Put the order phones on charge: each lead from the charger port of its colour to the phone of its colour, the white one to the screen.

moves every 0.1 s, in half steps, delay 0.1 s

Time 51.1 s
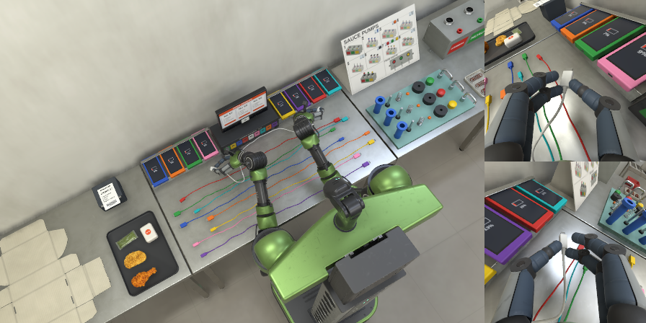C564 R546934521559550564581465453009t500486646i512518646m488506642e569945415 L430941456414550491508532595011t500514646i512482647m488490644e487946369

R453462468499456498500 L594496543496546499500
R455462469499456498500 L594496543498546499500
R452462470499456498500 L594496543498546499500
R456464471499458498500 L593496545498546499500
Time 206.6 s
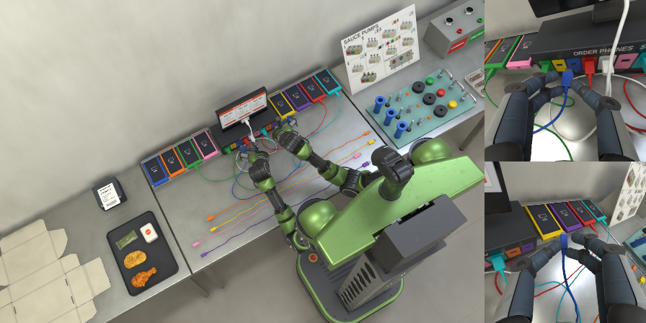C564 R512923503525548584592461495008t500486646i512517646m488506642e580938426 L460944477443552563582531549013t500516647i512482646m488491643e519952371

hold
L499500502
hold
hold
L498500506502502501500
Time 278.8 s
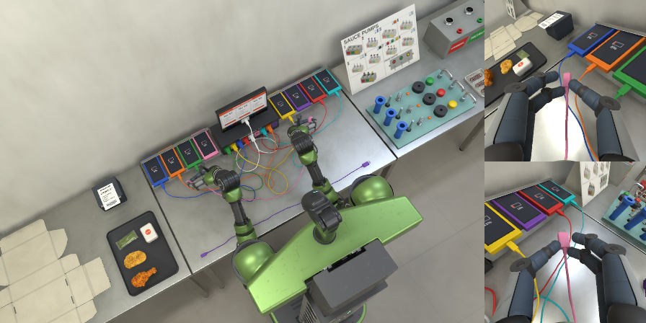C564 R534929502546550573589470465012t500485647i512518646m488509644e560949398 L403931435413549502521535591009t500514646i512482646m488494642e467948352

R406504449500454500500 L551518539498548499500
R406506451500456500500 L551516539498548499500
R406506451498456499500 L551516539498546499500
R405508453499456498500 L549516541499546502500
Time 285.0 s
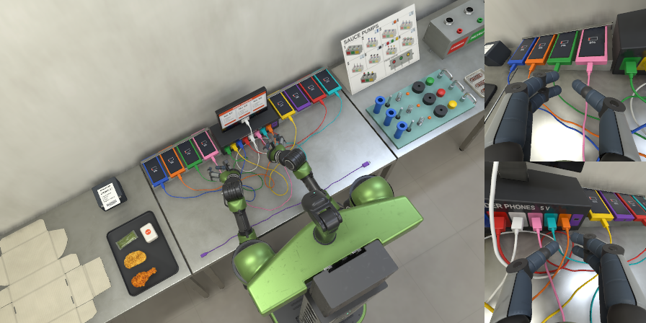C564 R497941487492550586591470527017t500482646i512516646m488517647e563952387 L426933447430549552571536561018t500519645i512482646m488486645e471951342

R606500463500546500500 L500482396502452501500
R606500461500546500500 L499492400502452501500m500498501
R606500461500546500500 L499498402502452501500
R606500461502546501500 L499498402502454501500
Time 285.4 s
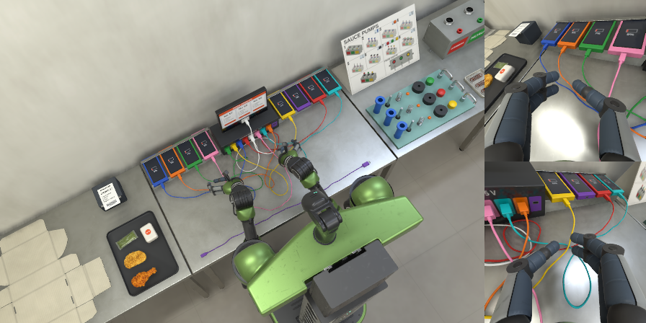C564 R516942480515551585595470501017t500483646i512516646m488517647e571953378 L426931429419549530551535579020t500520645i512482646m488483646e474953334

R606500463502544501500 L499498402502454499500
R604500463500544500500 L496498403501454498500
R606500463500544500500 L496500403500454500500
R606500463500546500500 L496500403500454500500
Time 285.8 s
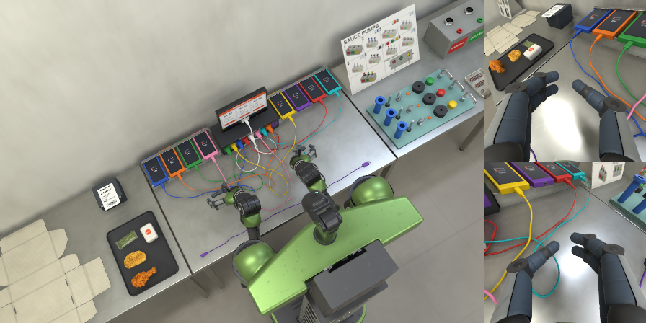C564 R535942474537551578592471476017t500483646i512516646m488517647e577953370 L425930411414550507527534590020t500520645i512482646m488482647e476953327

R606500463500546500500 L497500401502454501500
R606500463500546500500 L496498403502454501500
R606500463500546500500 L496500403502454501500
R606500463502546501500 L494502405500454500500
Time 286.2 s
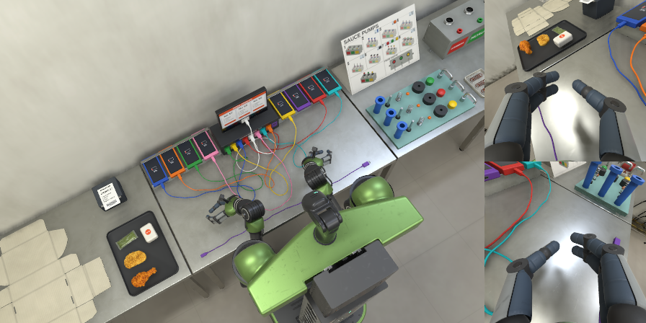C564 R554942467556551565582471451017t500483646i512516646m488517647e582953364 L424930393415550484502533594020t500520645i512482646m488482647e476953321

R606500463502544501500 L491512406500454500500
R606500463500544500500 L490524412501454498500
R608500464500544500500 L488540418502454499500
R605504467500544500500 L484554423502454501500
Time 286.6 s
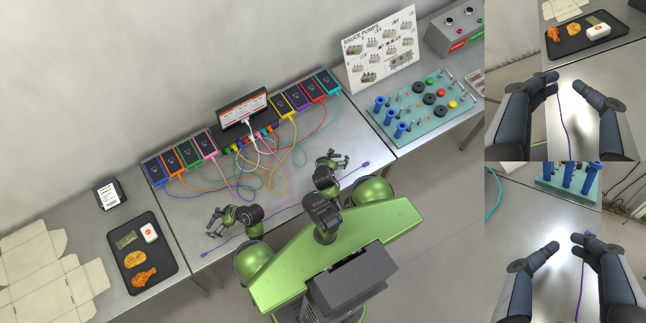C564 R574942460571551548566472431017t500483646i512516646m488517647e584951358 L423933376423551462476532591020t500520645i512482646m488482647e477953316

R596522477500544500500 L478572431502454501500
R584540488500542500500 L474582445500456500500
R562552501500536500500 L473578461500464500500
R540550507500526500500 L477566477500474500500
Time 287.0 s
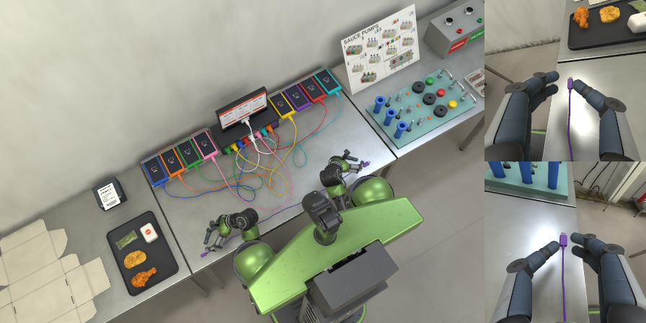C564 R590947456581552527546472416017t500483646i512516646m488517647e582951354 L419946365436551442451532581020t500520645i512482646m488482647e479952309

R519534507 L486540490502484501500
L495518496
hold
R501500498502500501500 L501500498
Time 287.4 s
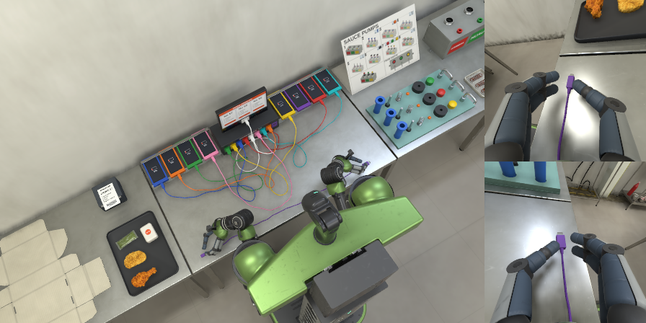C564 R594953457583552520539472412017t500483646i512516646m488517647e580951355 L417953363442551436444531576020t500520645i512482646m488482647e480952308

hold
hold
R509512505500498500500t500498500i500502500m500502500 L493510494
R518524509 L489522488
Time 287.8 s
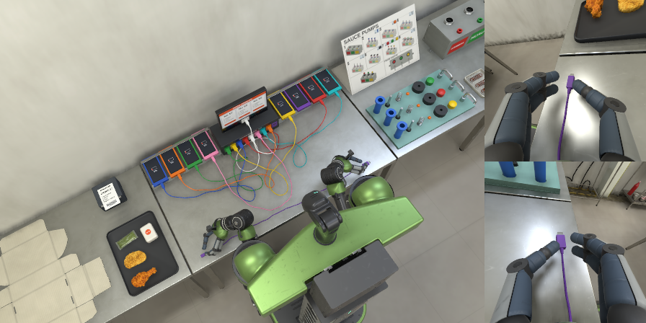C564 R594953457583552521539473412017t500483646i512516646m488517647e581951354 L417953363442551437444531577020t500520645i512482646m488482647e480952308

R519532507500498500500 L489530487
R512530503500498500500 L496530493
R502520501 L499520496
hold
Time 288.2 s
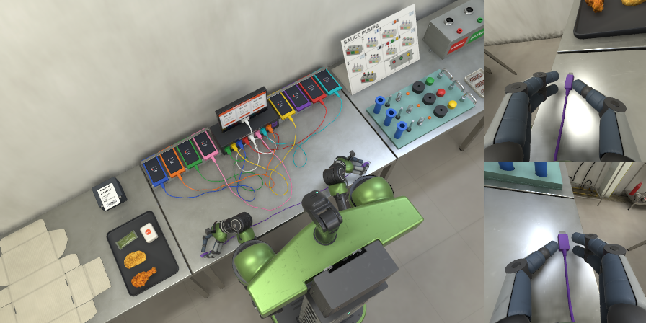C564 R597958459583552521540472413020t500481646i512518646m488519647e580951352 L415958361442551436444531576020t500520645i512482646m488482647e482952305

hold
R501502498
Rt500498500 Lt500500501
Lt500501500m500509500
Lt500500501m500525487
Lt500481496m500524488
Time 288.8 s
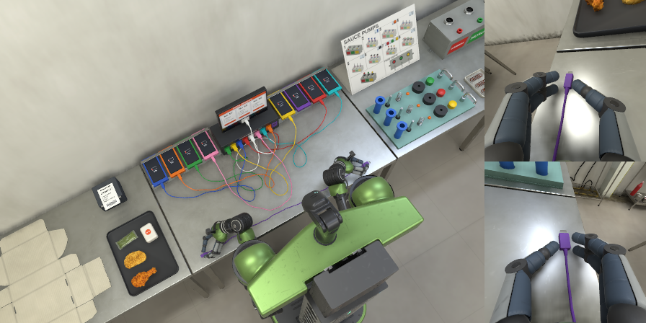C564 R597958459583552522540473413020t500482645i512518646m488519647e580951352 L415958361442551437444531577019t500519645i512482646m488483647e482952305

Rt500497501 Lt500471491m500518489
Lm500518486
Lt500478491m500526481
Lt500486494m500532478
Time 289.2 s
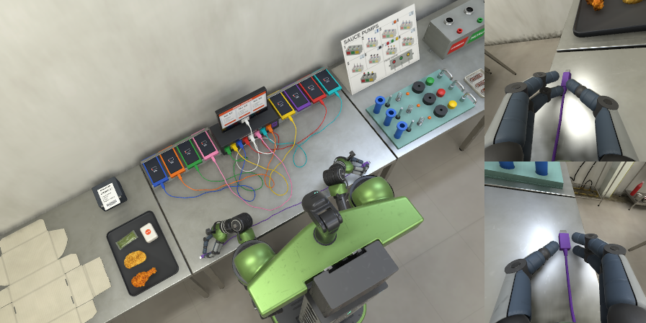C564 R597958459583551522540473413020t500481645i512518646m488519647e580951352 L415959361442551437444531577005t500508645i512482646m488490644e482952305

Rt500497501
hold
hold
Rt500498500m500481493
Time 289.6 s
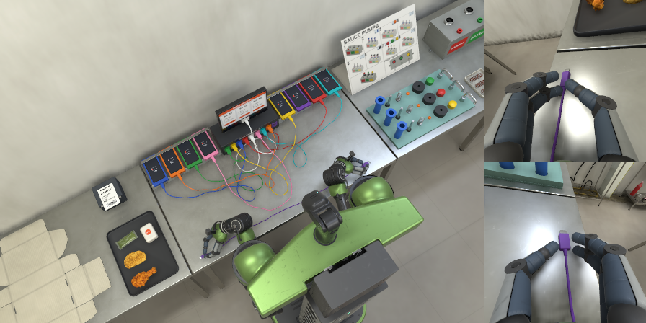C564 R597958459583551522540473413020t500481645i512518646m488519647e580951352 L415959361442551437444531577005t500508645i512482646m488490644e482952305

Rt500509500m500474487
Rt500519496
Rm500476484
Rt500517495m500474483 L502500501
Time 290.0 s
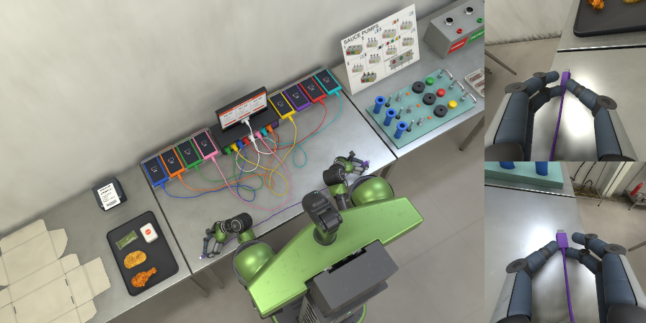C564 R596958459583552522540473413013t500482646i512518646m488508643e580951352 L415959361442551437444531577005t500508645i512482646m488490644e482952305

Rt500514495m500471481
hold
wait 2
R500478500 L504478501500502500500
R493454504500496500500 L511454505499504498500
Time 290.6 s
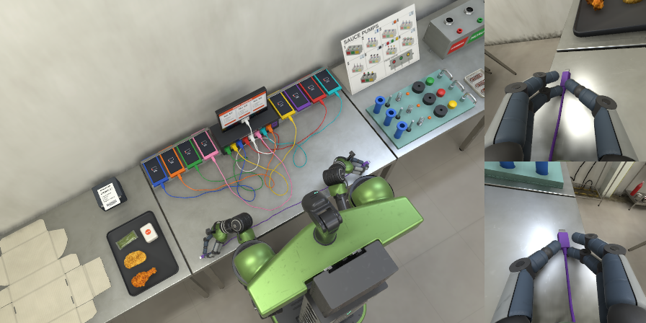C564 R596958459583552522540472413012t500485646i512518646m488509644e580951352 L415959361442551437444531577005t500508645i512482646m488490644e482952305

R473426522500490500500 L531430515497514497500
R452418538500482500500 L554420528495522496500
R435426561500478500500 L570416540492530498500
R427444575500474500500 L573418550492532498500
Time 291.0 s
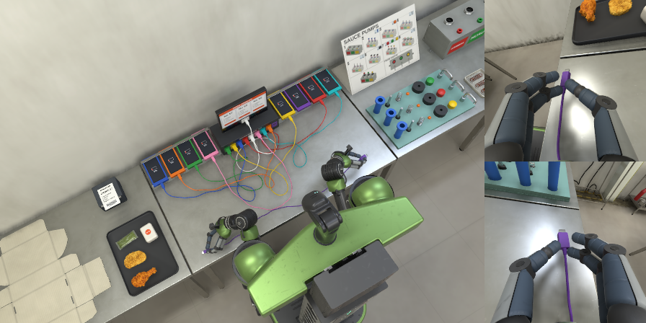C564 R591946463581552528546472416012t500485647i512518646m488509644e579952359 L421947365437551442452534581005t500508645i512482646m488490644e479952308

R424458587500474500500 L573424558490534497500
R424464591500474500500 L573432566491534495500
R424464593500474500500 L573446579489536495500
R424464593500474500500 L571462588489536495500
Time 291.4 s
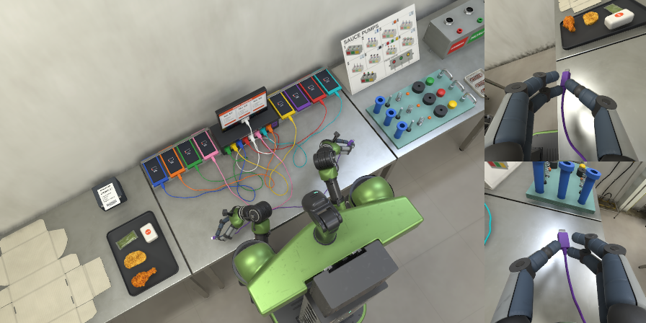C564 R578939479576552540559472424012t500485647i512518646m488509644e573953375 L434934376427549453471539587005t500508645i512482646m488490644e476953318

R424466593500472500500 L568480596491538495500
R423466590500472500500 L565492600491538495500
R420468585500468500500 L565498601491538495500
R414470577500466500500 L563498601491538495500
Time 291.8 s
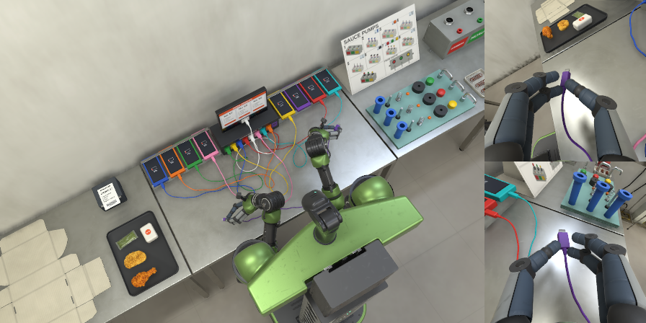C564 R564933496569551551570471435012t500485647i512518646m488509644e566952391 L446930393419549468492545589005t500508645i512482646m488490644e478953332

R412480562500460500500 L563500601491538493500
R413488542502458499500 L561502602491538493500
R418498516502456499500 L556510603491538493500
R423506499500454500500 L552520604493536496500
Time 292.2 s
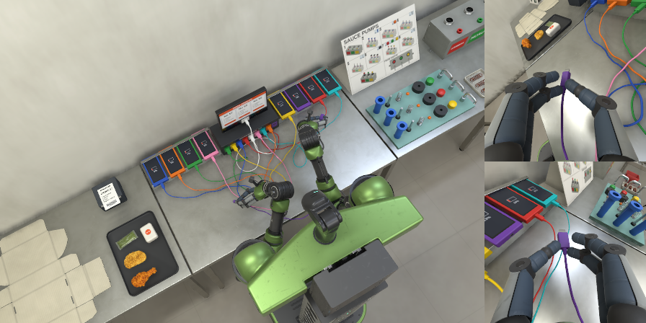C564 R548930508555551566583471453012t500485647i512518646m488509644e561949400 L457931412415550485514550585005t500508645i512482646m488490644e483951343

R428512484500454500500 L544530602493534496500
R429516478500454500500 L537536598493532496500
R430516474500456500500 L529536581495526496500
R430518474500456500500 L521528560497520497500
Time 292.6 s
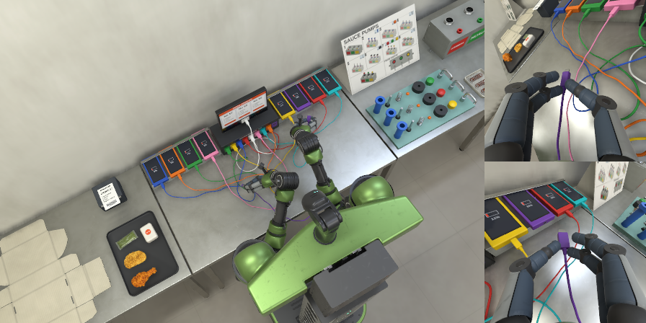C564 R534932506535551579593470478012t500485647i512518646m488509644e562950396 L465936431414551499532554578005t500508645i512482646m488490644e486949350

R430518474500456500500 L511516534
R430516474500456500500
R430516474500456500500 L499502502
R430516474499454498500
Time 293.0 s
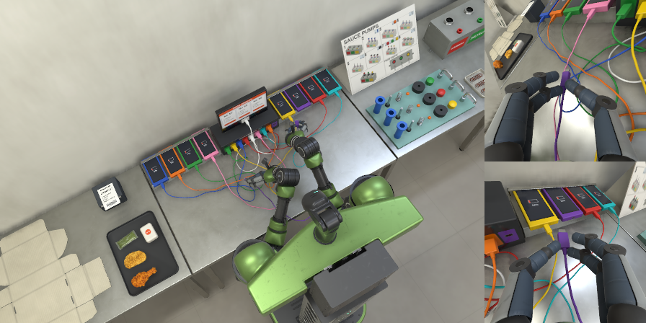C564 R522936502513551585595470503012t500485647i512518646m488509644e564951392 L467939437415552504537555575005t500508645i512482646m488490644e486948353

R432518477499454498500
R435518482500456500500
R443530496500460500500
R454538514500466500500
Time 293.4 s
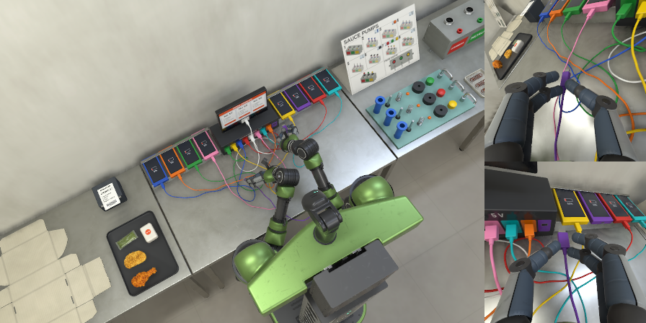C564 R509939499490551586591469529012t500485647i512518646m488509644e565951391 L467939437415552504537555575005t500508645i512482646m488490644e486948353

R469542529500472500500
R481538532500480500500
R492526523500488500500
hold
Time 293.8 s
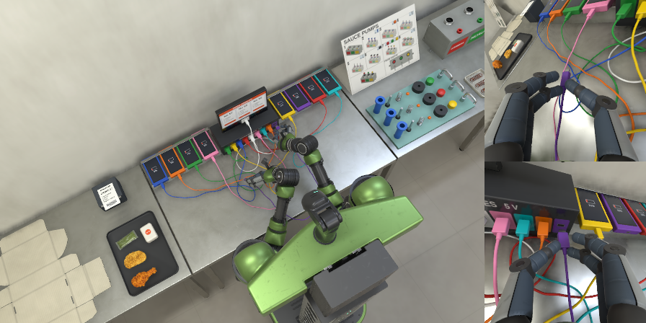C564 R503947503477551583585469543012t500485647i512518646m488509644e564951394 L467939437415552504537555575005t500508645i512482646m488490644e486948353

hold
hold
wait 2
R495498505499504502500
R490496507499508502500
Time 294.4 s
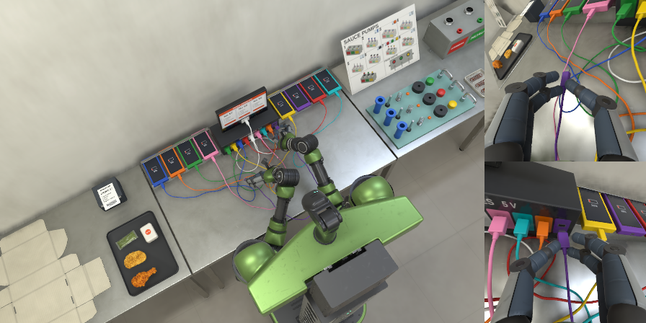C564 R503947504476551583584469544012t500485647i512518646m488509644e564951395 L467939437415552504537555575005t500508645i512482646m488490644e486948353

R489496509501508502500
R492498508
R495500505
R495498503500500500500
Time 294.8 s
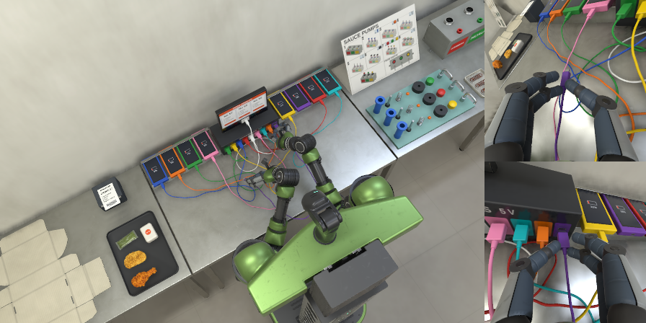C564 R502947506478551584586470541012t500485647i512518646m488509644e563950396 L467939437415552504537555575005t500508645i512482646m488490644e486948353

R497498503
R499498504
R498498506
R496498507
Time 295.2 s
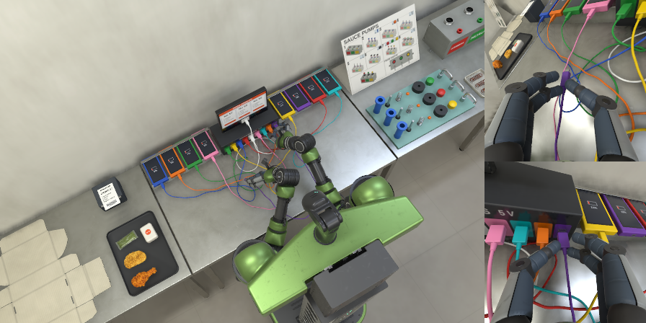C564 R501947506479551583586470541012t500485647i512518646m488509644e563950397 L467939437415552504537555575005t500508645i512482646m488490644e486948353

hold
hold
hold
R493500509502496501500
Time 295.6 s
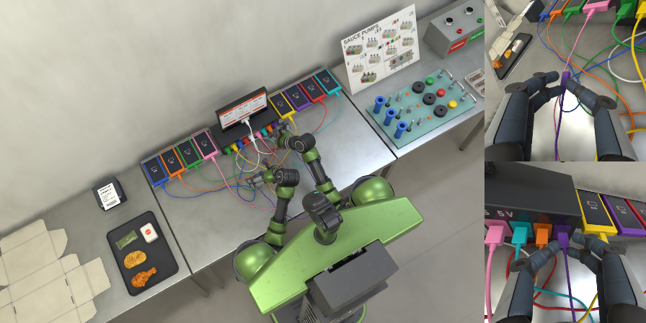C564 R501947507479551583586470541012t500485647i512518646m488509644e563950397 L467939437415552504537555575005t500508645i512482646m488490644e486948353

R488502513502492501500
R485502517500488500500
R482500518500488500500
R485500517502490501500
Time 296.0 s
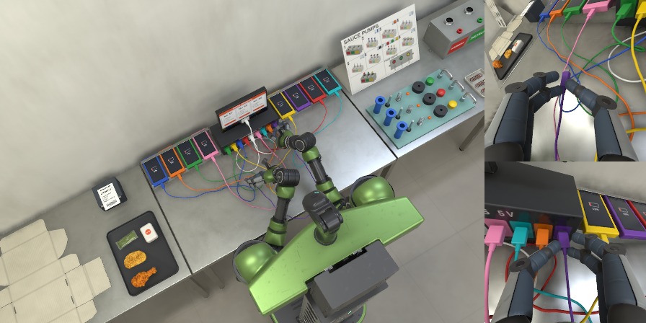C564 R501948508476551583585470544012t500485646i512518646m488510644e562950398 L467939437415552504537555575005t500508645i512482646m488490644e486948353

hold
hold
hold
hold
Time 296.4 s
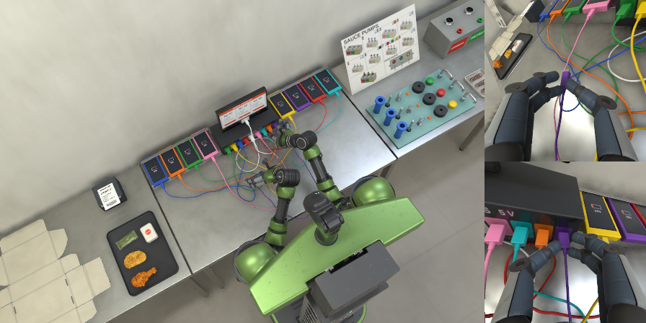C564 R501948508473551582583469547012t500485646i512518646m488510643e562949399 L467939437415552504537555575005t500508645i512482646m488490644e486948353

R492500506t500510497m500477487
R500498500t500503499m500492497
R501498498t500499500i500501500m500501500
R499496498i500499500
R503480490i500497500
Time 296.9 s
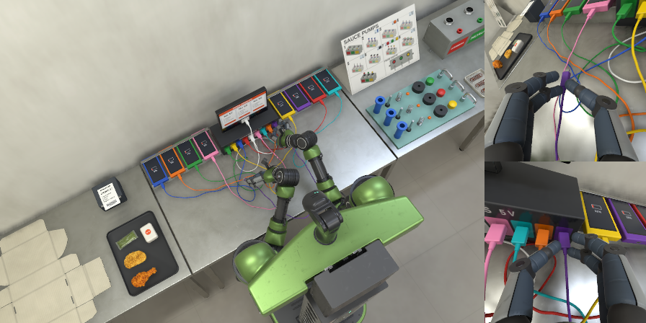C564 R501947508472551582583469547012t500485646i512518646m488510643e563949399 L467939437415552504537555575005t500508645i512482646m488490644e486948353

R512462480i500497500
R534446468499504502500
R560442457499510502500t500498500m500500501 L502496499
R580442452500514500500m500502502 L520486510500506500500
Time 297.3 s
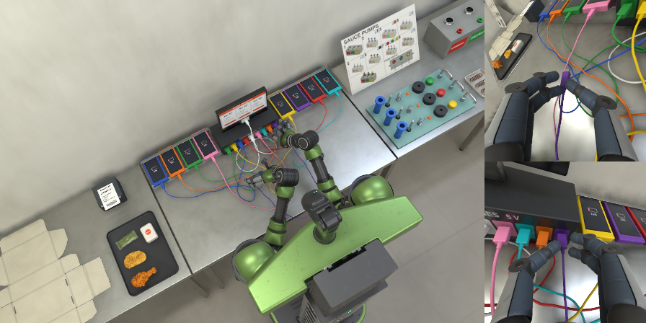C564 R503943506472550582583470547012t500484646i512516646m488511643e563950398 L467939437415552504537555575005t500508645i512482646m488490644e486948353

R593444451500518500500m500503502 L540472526500510500500
R600454454498520499500t500500499m500503502 L562460545500516500500
R606466455498522499500m500503501 L578454563500520500500
R609478458500522500500m500502501 L584464578501524498500
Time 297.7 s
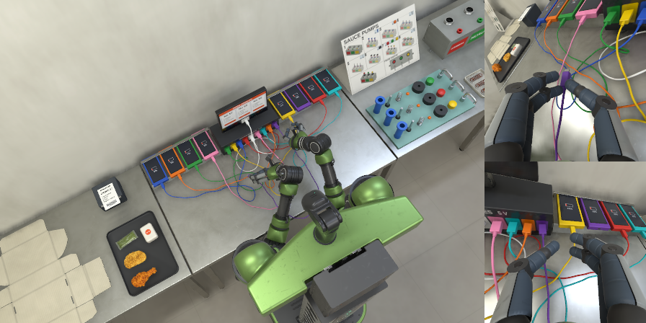C564 R519933497480551584587471538015t500483646i512516646m488514645e568952392 L473935441415552508541555573005t500508645i512482646m488490644e489946357

R611488459500524500500 L586476587501524498500
R611494461499524502500m500501501 L582488592501526498500
R611496461499524502500 L579494595500526500500
R612500463500524500500 L576498598502526501500
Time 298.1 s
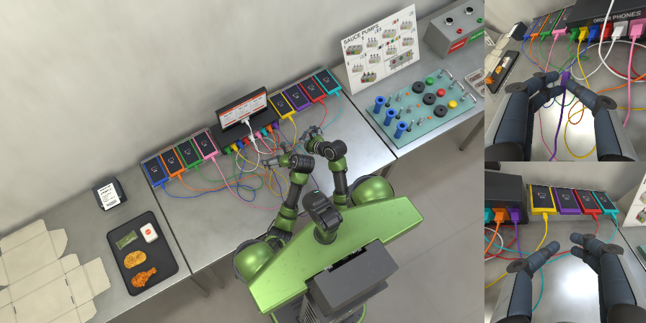C564 R539930490492551586592471526015t500483645i512516646m488515646e572953383 L488930457417553520551555566005t500508645i512482646m488490644e496939368

R614504466500526500500 L576500600502524499500
R611514473498526499500 L571508601501524498500
R605520480498526499500 L567518602501524498500
R586524489500522500500 L561532602501524498500
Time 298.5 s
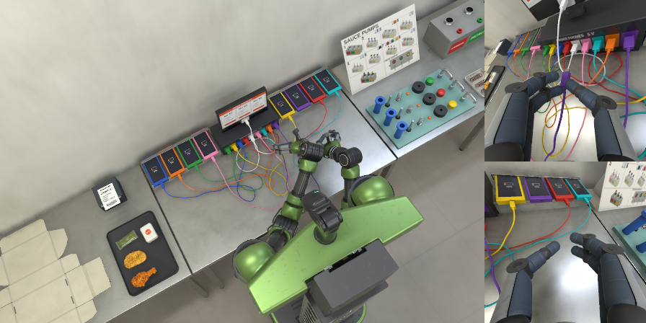C564 R559931484504551586595472512015t500483645i512516646m488516647e574953373 L502931475421552532560555558005t500508645i512482646m488490644e502931377

R564520493500516500500 L553540600502522499500
R537512496500510500500 L541538584502518499500
R518504497 L528532562501514498500
L515520535
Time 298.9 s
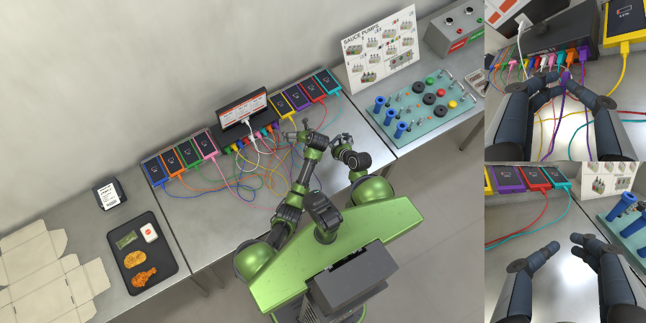C564 R572935483513552584596473503015t500483645i512516646m488516647e573953368 L512937493426552542567555550005t500508645i512482646m488490644e506922386

hold
hold
hold
hold
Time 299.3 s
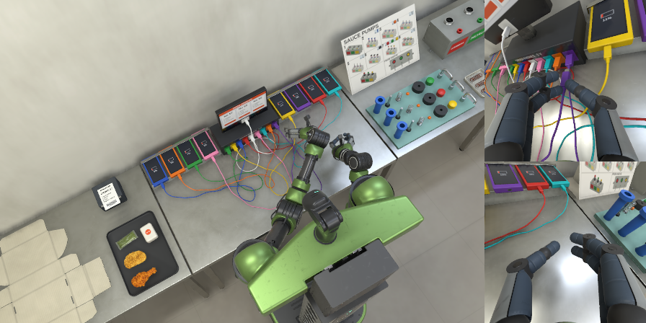C564 R573935483513552584596472502015t500483645i512516646m488516647e573953367 L514939498427553544569554548005t500508645i512482646m488490644e507919388

R499498498
hold
R497496497 L497496497
hold
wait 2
